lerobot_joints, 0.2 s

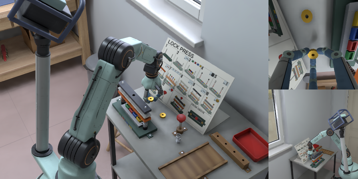R joints -21 21 98 -5 50 -115, 449 177 848, -1 0 -100, -76 65 0, 23, tips 0 -20 146, 17 10 146, -17 9 147. Torso joints 149. Base. Camera -353 -783 1990, 45 61 -65, 81 -59 0
{"j1.pos": -21.2, "j2.pos": 21.1, "j3.pos": 98.4, "j4.pos": -5.2, "j5.pos": 50.3, "j6.pos": -115.0, "grip.pos": 16, "thumb_x.pos": 0.0, "thumb_y.pos": -20.1, "thumb_z.pos": 146.3, "index_x.pos": 16.7, "index_y.pos": 9.6, "index_z.pos": 145.8, "middle_x.pos": -17.2, "middle_y.pos": 9.2, "middle_z.pos": 146.6, "t1.pos": 149.1, "forward.pos": 0.0, "left.pos": 0.0, "turn_left.pos": 0.0}

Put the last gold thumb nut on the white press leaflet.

{"j1.pos": -20.3, "j2.pos": 23.5, "j3.pos": 99.0, "j4.pos": -5.5, "j5.pos": 46.6, "j6.pos": -109.5, "grip.pos": 6, "thumb_x.pos": 0.0, "thumb_y.pos": -9.4, "thumb_z.pos": 141.4, "index_x.pos": 4.4, "index_y.pos": 3.4, "index_z.pos": 139.9, "middle_x.pos": -3.6, "middle_y.pos": 0.0, "middle_z.pos": 139.5, "t1.pos": 149.1, "forward.pos": 0.0, "left.pos": 0.0, "turn_left.pos": 0.0}
